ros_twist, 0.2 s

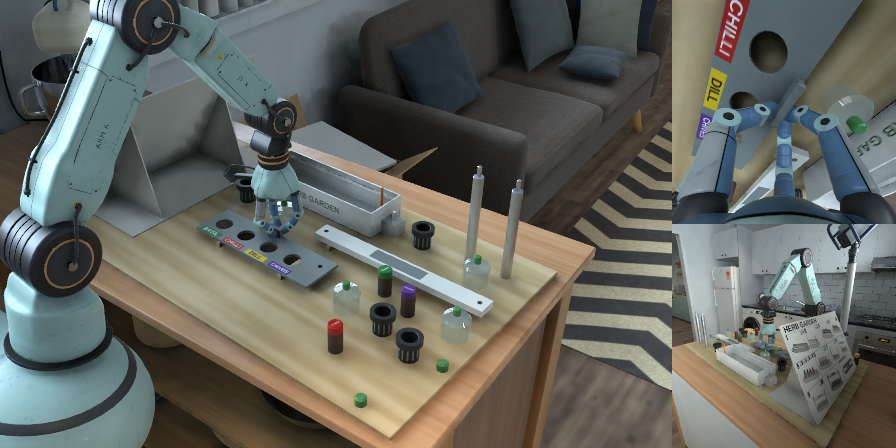R 435 -52 43, 1 0 -100, 100 -5 1, 5, tips 0 -16 146, 4 5 145, -8 5 143. Base. Camera -524 -929 889, 67 51 -54, 60 -80 0

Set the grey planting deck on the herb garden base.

twist: {linear: {x: 0.000, y: 0.000, z: 0.000}, angular: {x: 0.00, y: 0.00, z: 0.00}}
gripper: {position: 0.023}
thumb: {thumb_x: 0.000, thumb_y: 0.036, thumb_z: -0.030}
index: {index_x: -0.042, index_y: -0.026, index_z: -0.050}
middle: {middle_x: 0.039, middle_y: -0.024, middle_z: -0.040}
cmd_vel: {linear: {x: 0.000, y: 0.000}, angular: {z: 0.00}}
